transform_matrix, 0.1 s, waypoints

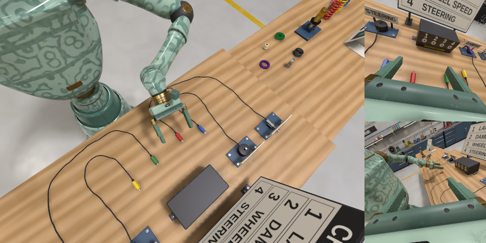R 380 -261 332, 6 97 -25, 98 -9 -15, 110. L 541 217 99, 85 -11 -51, -6 -99 12, 110. Base. Camera 709 83 724, -28 26 -92, 60 80 4
right matrix: 0.164 0.985 0.055 0.380 0.241 -0.095 0.966 -0.261 0.956 -0.145 -0.253 0.332; gripper: 0.110
left matrix: 0.521 -0.057 0.852 0.541 0.076 -0.991 -0.113 0.217 0.850 0.124 -0.512 0.099; gripper: 0.110
base: 0.000 0.000 0.000

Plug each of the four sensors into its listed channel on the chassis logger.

right matrix: 0.164 0.985 0.056 0.380 0.241 -0.095 0.966 -0.261 0.957 -0.145 -0.253 0.332
left matrix: 0.563 0.133 0.816 0.516 0.095 -0.991 0.096 0.219 0.821 0.023 -0.570 0.092
base: 0.000 -0.001 0.000
